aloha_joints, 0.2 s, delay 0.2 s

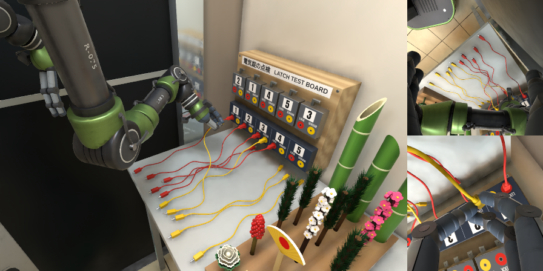R joints 19 -1 99 -44 -101 -14, 454 -501 927, 37 -64 -67, 92 18 34, 0, tips 0 -6 143, 12 13 147, -12 -4 141. L joints -60 -2 140 -25 -94 -144, 310 -91 1113, 8 -21 -97, 96 -26 14, 126, tips 0 75 145, 12 -74 147, -12 -74 147. Torso joints 727. Base. Camera -282 -404 1370, 83 -4 -56, -5 -100 0
[-1.044, -0.033, 2.439, -0.431, -1.637, -2.514, 1.00, 0.000, 0.075, 0.145, 0.012, -0.074, 0.147, -0.012, -0.074, 0.147, 0.334, -0.019, 1.721, -0.760, -1.757, -0.243, 0.00, 0.000, -0.006, 0.143, 0.012, 0.013, 0.147, -0.012, -0.004, 0.141, 0.727, 0.000, 0.000, 0.000]

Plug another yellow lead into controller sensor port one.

[-1.046, -0.034, 2.440, -0.432, -1.637, -2.513, 1.00, 0.000, 0.075, 0.145, 0.012, -0.074, 0.147, -0.012, -0.074, 0.147, 0.370, 0.084, 1.530, -0.745, -1.663, -0.205, 0.00, 0.000, 0.005, 0.138, 0.012, -0.012, 0.134, -0.012, -0.008, 0.139, 0.727, 0.000, 0.000, 0.000]
